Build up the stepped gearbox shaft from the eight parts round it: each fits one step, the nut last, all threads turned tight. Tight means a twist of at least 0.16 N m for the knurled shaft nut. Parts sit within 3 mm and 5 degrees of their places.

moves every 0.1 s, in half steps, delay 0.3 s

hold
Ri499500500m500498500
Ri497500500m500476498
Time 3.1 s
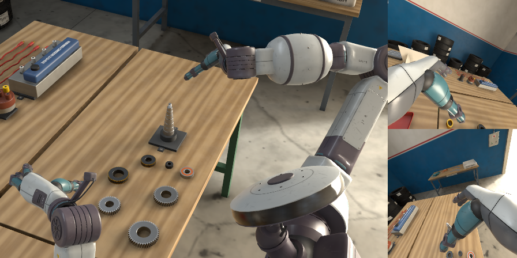C539 R520712590435567536552503586119t521486652i530630654m506630655e652685564 L428728474504554584598515486119t521513652i530370654m506370654e458804367

Ri494500500m501446482
Ri493500499m502433454
Rm502452448
Rm502479463
hold
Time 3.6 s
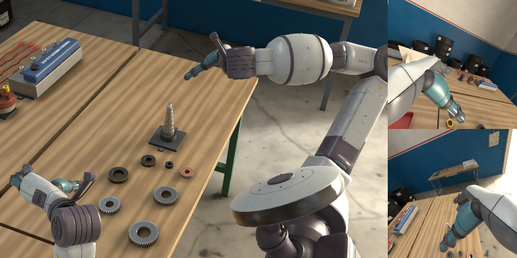C539 R520712590435567536552503586102t521486652i525629653m506589645e652685564 L428728474504554584598515486119t521513652i530370654m506370654e458804367

Rm501498492
Rm500500494
R500502500
R499506502498498499500
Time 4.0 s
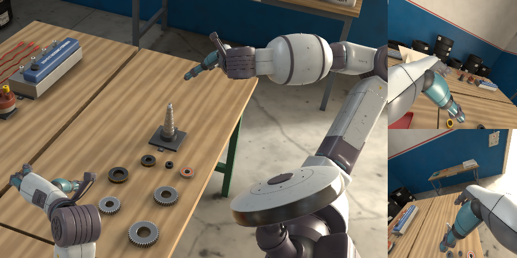C539 R520712590435567536552503586084t521486652i522625654m508555598e652685564 L428728474504554584598515486119t521513652i530370654m506370654e458804367

R499516504496494495500
R498528509493490492500
R496538509491488488500
R494548511490484487500
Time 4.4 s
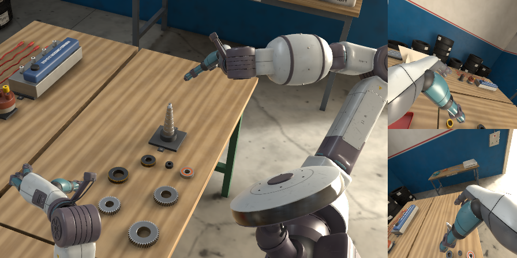C539 R520713590435568535551504586084t521486652i522625654m508555593e652686564 L428728474504554584598515486119t521513652i530370654m506370654e458804367

R491560508486478485500
R488570506485472484500
R486578502485468484500
R481584498483462482500
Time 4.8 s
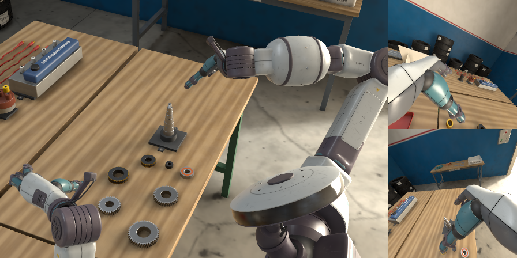C539 R519722591438575524542506591084t521486652i522625654m508555593e653691568 L428728474504554584598515486119t521513652i530370654m506370654e458804367

R477590491483458482500
R472594481483452482500e490570540
R466596472486448485500e484578545
R462596464487444488500e478582546
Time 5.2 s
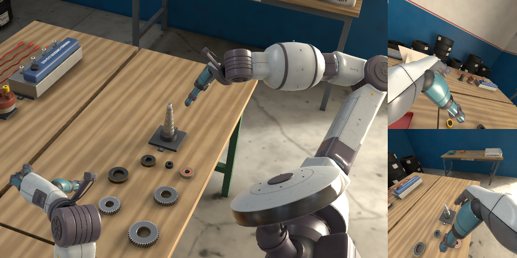C539 R516739590446584499519513597084t521486652i522625654m508555593e654703575 L428728474504554584598515486119t521513652i530370654m506370654e458804367

R459596455487440490500e473578543
R456594445488436493500e465578541
R453590435491434496500e460576540
R451584429493434500500e451572539
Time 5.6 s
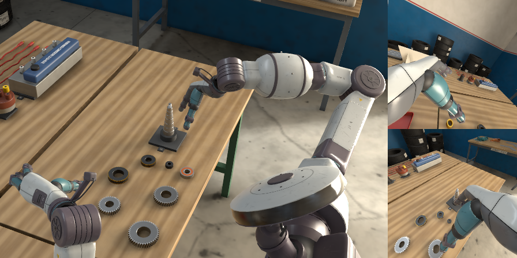C539 R509759582461588472483523596084t521486652i522625654m508555593e650718584 L428728474504554584598515486119t521513652i530370654m506370654e458804367

R450578423495434504500e447566535
R451572421495434506500e446562532
R452568417497436510500e439560529
R455560417499438512500e438550526
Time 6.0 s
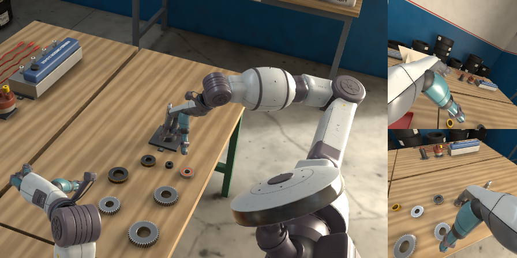C539 R500778567481586452442529576084t521486652i522625654m508555593e642734593 L428728474504554584598515486119t521513652i530370654m506370654e458804367

R459554415500440513500e435542524
R462550417501442516500e436536520
R465546419502446517500
R469542427502452517500
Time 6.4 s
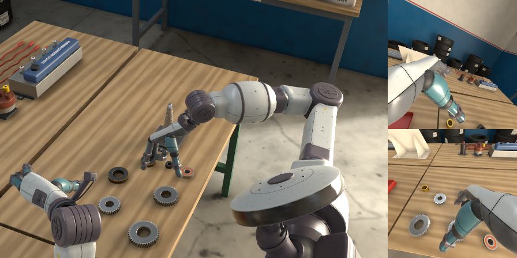C539 R492791549500585447412525541084t521486652i522625654m508555593e628747599 L428728474504554584598515486119t521513652i530370654m506370654e458804367

R473536433502456517500e443522510 Le500500500
R476530438502460517500e448512509
R480526440504462518500e446508505
R482526447505468514500e449508505
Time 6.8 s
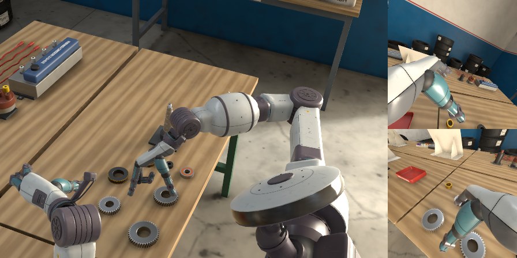C539 R485801533510586451401514505084t521486652i522625654m508555593e614754603 L428728474504554584598515486119t521513652i530370654m506370654e458804367

R487520460503476510500e465508504
R490514470501480508500e469504502
R492510477501486508500e477500501
R495506486501492506500
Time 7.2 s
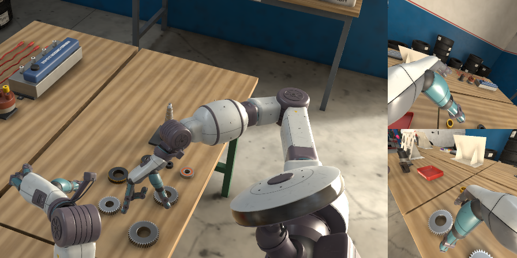C539 R482806522513589456402504481084t521486652i522625654m508555593e604757604 L428728474504554584598515486119t521513652i530370654m506370654e458804367

R499504492
hold
hold
hold
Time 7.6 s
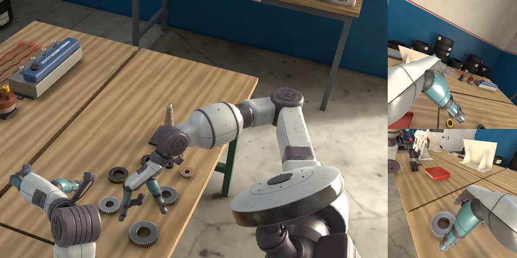C539 R480808518512590458404500472084t521486652i522625654m508555593e599757604 L428728474504554584598515486119t521513652i530370654m506370654e458804367

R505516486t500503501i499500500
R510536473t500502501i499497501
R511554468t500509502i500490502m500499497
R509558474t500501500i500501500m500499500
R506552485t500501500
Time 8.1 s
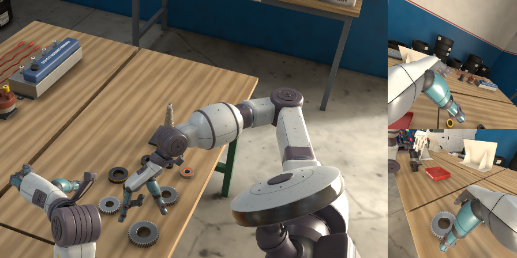C539 R480809517512590458404500472083t521487652i522625654m508555593e598758604 L428728474504554584598515486119t521513652i530370654m506370654e458804367

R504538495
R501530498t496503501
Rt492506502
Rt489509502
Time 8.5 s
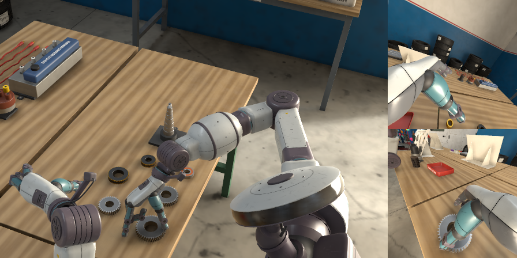C539 R482819512513590458404501472081t525488652i521624655m508554592e597760604 L428728474504554584598515486119t521513652i530370654m506370654e458804367

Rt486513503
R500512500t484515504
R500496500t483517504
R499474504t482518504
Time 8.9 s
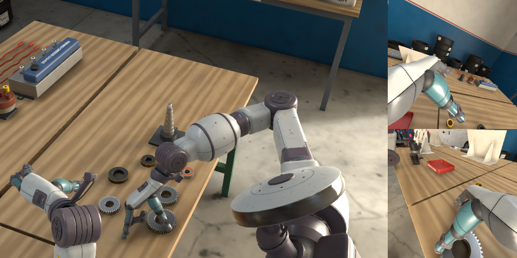C539 R483821511516590459404504472087t531482651i521624655m508554593e595761604 L428728473504554584598515486119t521513652i530370654m506370654e458804367

R502450517t483517503
R511438528t490511501
R521450545t503497500
R527472557t509491499
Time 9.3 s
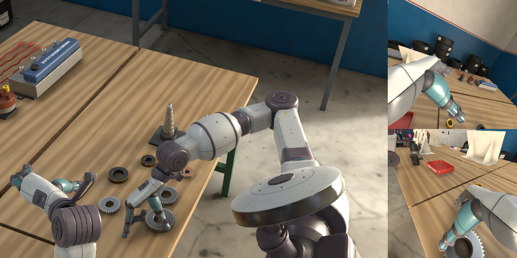C539 R483818511515590459404503472076t520492653i521624655m508554593e596760604 L428728474504554584598515486119t521513652i530370654m506370654e458804367

R523490552t509490499
R517496538t506494499
R509500522
R503500510
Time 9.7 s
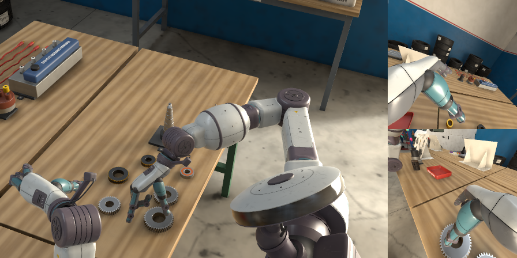C539 R486809520512590458404500472071t516497654i521624655m508554593e606757604 L428728474504554584598515486119t521513652i530370654m506370654e458804367

hold
hold
R505500516500492500500
R512500531500488500500
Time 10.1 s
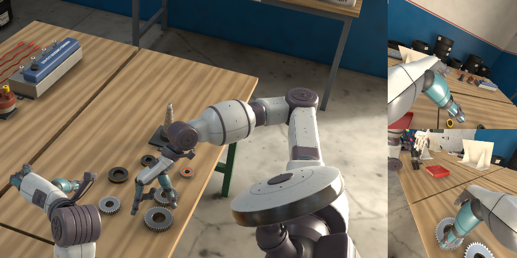C539 R489808525512590458404500472077t521491653i521624655m508554593e611756603 L428728474504554584598515486119t521513652i530370654m506370654e458804367

R512500534500488500500
R510500527500490500500
R505500516500492500500
R502500507
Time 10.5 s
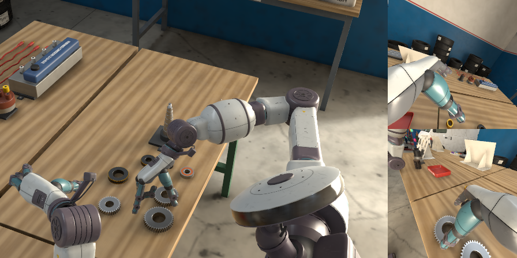C539 R490808529514590459405500468077t521491653i521624655m508554593e613755603 L428728474504554584598515486119t521513652i530370654m506370654e458804367

R500500503
hold
hold
hold
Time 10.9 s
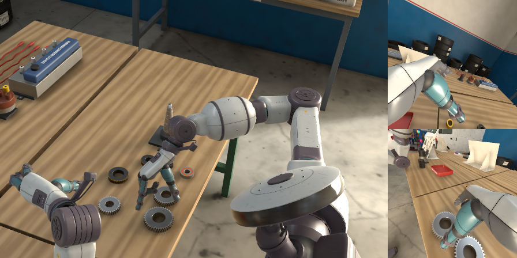C539 R491808532516590459407499462077t521491653i521624655m508554593e614755603 L428728474504554584598515486119t521513652i530370654m506370654e458804367

hold
R504518488
R509538477
R512554474
R510556480
R506550489
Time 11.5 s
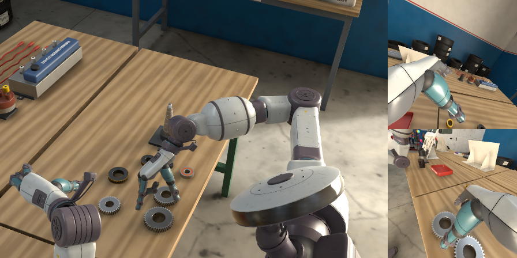C539 R492809532516590459407500463077t521491653i521624655m508554593e614755603 L428728474504554584598515486119t521513652i530370654m506370654e458804367

R502536497
R500518500
R500506500
hold
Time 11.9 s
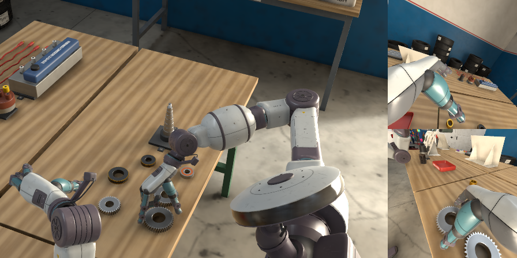C539 R494820528516590459407500462077t521491653i521624655m508554593e613757603 L428728474504554584598515486119t521513652i530370654m506370654e458804367

hold
R500500500500498500500t500504500i500497500
R500500500500496500500t500505500i500495500
Rt500505500i500500499
R500502500t499505500i500504499
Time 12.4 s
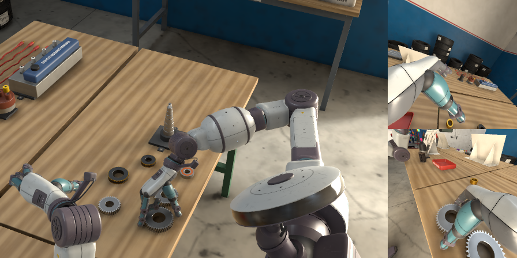C539 R494823528516590459407500462078t522491653i521624655m508554593e613757603 L428728474504554584598515486119t521513652i530370654m506370654e458804367

Rt499506500
Rt499506500
Rt499507500
Rt499507501
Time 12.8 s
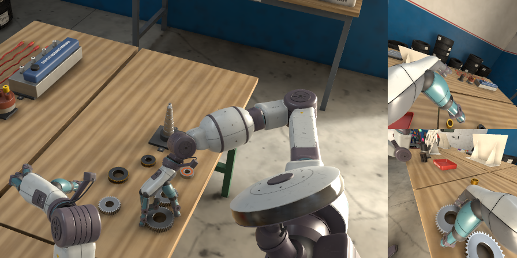C539 R494822528517590460408500461071t522495653i521619656m508554593e612757603 L428728474504554584598515486119t521513652i530370654m506370654e458804367

Rt499508501
hold
Rt499504501i500498501
Rt499515501i500486503m500500497
Rt499529500i501473504m500499496
Rt500540497i502464502
Rt500540497m500500496
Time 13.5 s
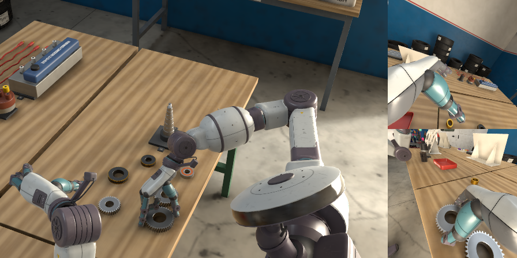C539 R494822528518590460408501461068t523500653i521623655m508554593e612757603 L428728474504554584598515486119t521513652i530370654m506370654e458804367

Rt501540497m500500496
R500500500m500500496
R500482500t500539497m500500496
R501460506499502502500m500500496
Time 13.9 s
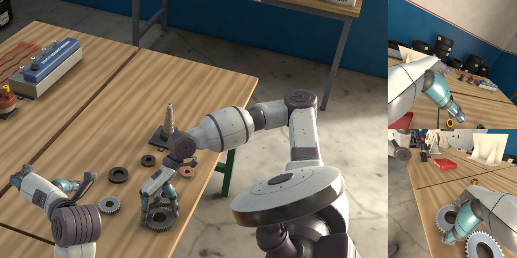C539 R494822528518590460408501461062t523502654i521615657m508553589e612757603 L428728474504554584598515486119t521513652i530370654m506370654e458804367

R505434526499512502500
R513418552499522502500t504539497m500501497
R519422572499532502500
R522438581500536500500e583480479
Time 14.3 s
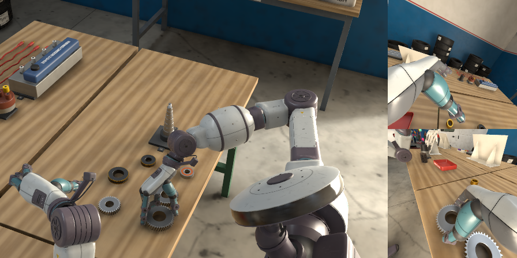C539 R494819528517590460408500461061t520503654i521616656m508553583e613757603 L428728474504554584598515486119t521513652i530370654m506370654e458804367

R521454583500538500500t505539497m500501498e578486476
R519460582500540500500e572488474
R520464577500540500500e565486473
R521466575500540500500e565488473
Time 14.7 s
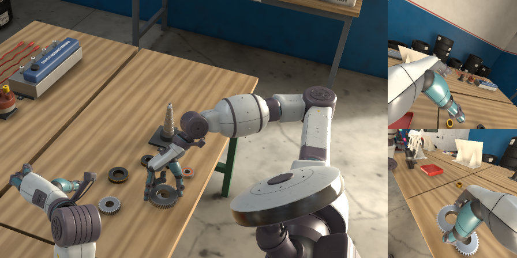C539 R497805541508590457402500481061t520503654i521616656m508554580e628751600 L428728474504554584598515486119t521513652i530370654m506370654e458804367

R521466573500538500500
R519468572502538501500
R519470569502540501500
R519468569500540500500
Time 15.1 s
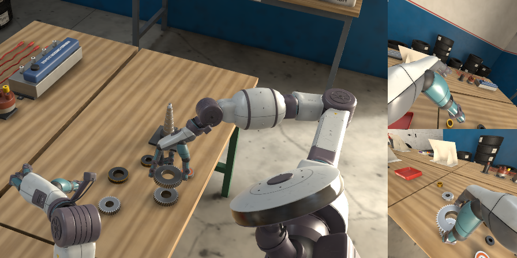C539 R500798558496590456400500510062t521503654i521616656m508555579e642749594 L428728474504554584598515486119t521513652i530370654m506370654e458804367

R517466568500538500500e534494481
R517466568503538500500e528496483
R517468568503540500500e525490483
R518468566500540500500e521492485
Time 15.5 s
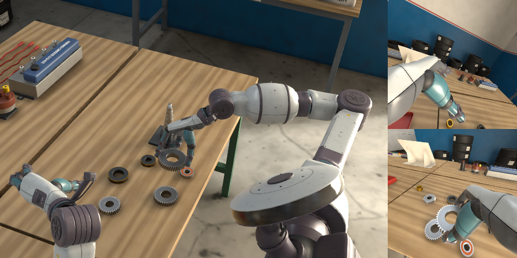C539 R503793573483589459407500537062t521503654i521616656m508555579e652745589 L428728474504554584598515486119t521513652i530370654m506370654e458804367

R518466566500540500500t505539497m500501500
R519466569503540500500
R519468569503540500500
R518466570502540501500e506496495
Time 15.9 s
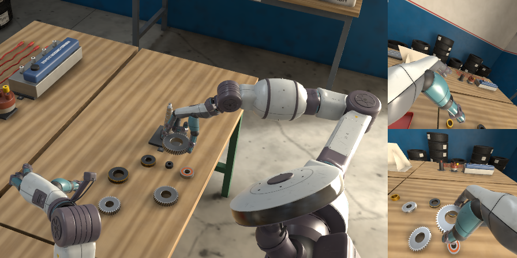C539 R506787587473590465421500562062t521503654i521616656m508555579e657744586 L428728474504554584598515486119t521513652i530370654m506370654e458804367

R518466573500538500500
R518466573501538498500
R519464579501540498500e490498507
R519466582501540498500e484504511
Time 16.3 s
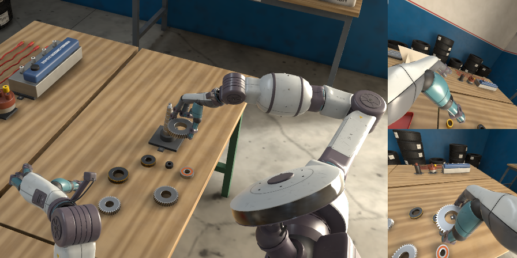C539 R509781602464590474442500582062t522503654i521616656m508556579e660742584 L428728474504554584598515486119t521513652i530370654m506370654e458804367

R520468587503538500500e484502511
R520476584503534500500e482500511
R516484569501526498500
R511490548501514498500
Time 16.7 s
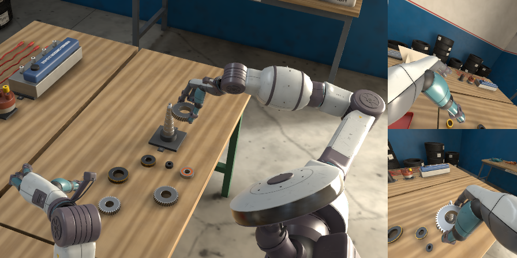C539 R512775619459590485467501594063t523503654i521616656m508556579e658742585 L428728474504554584598515486119t521513652i530370654m506370654e458804367

R505494526503506500500
R502494511
hold
hold
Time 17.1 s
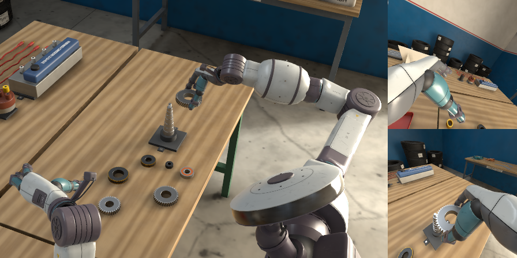C539 R515772634457590493485501599062t523503654i521616656m508556579e656742587 L428728474504554584598515486119t521513652i530370654m506370654e458804367

hold
hold
hold
hold
hold
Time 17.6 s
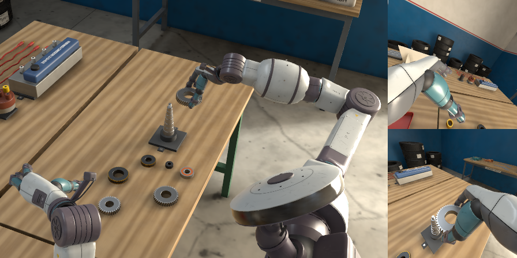C539 R515772636457590494486500599062t523503654i521616656m508556579e655742587 L428728474504554584598515486119t521513652i530370654m506370654e458804367

R502492497
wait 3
R482494497
R462496494
R442498492
R434502491
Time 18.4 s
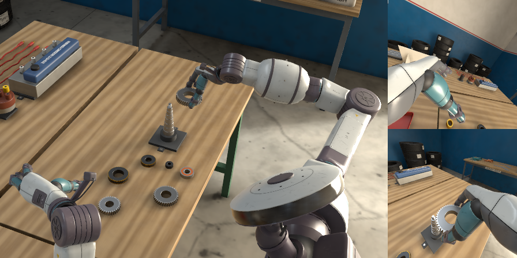C539 R515772636457590494486500599062t523503654i521616656m508556579e656742587 L428728474504554584598515486119t521513652i530370654m506370654e458804367

R439512492
R449526495499500502500
R472546497e477512511
R491562498
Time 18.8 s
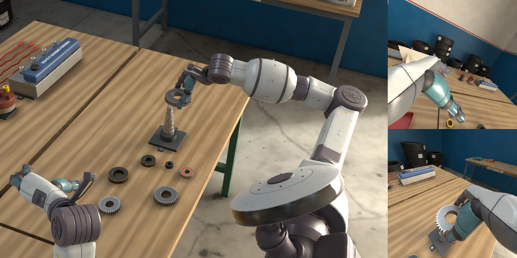C539 R503773634457590494486500599062t523503654i521616656m508556579e646743592 L428728474504554584598515486119t521513652i530370654m506370654e458804367

R501570498
R504570498
R502568497
R501568498
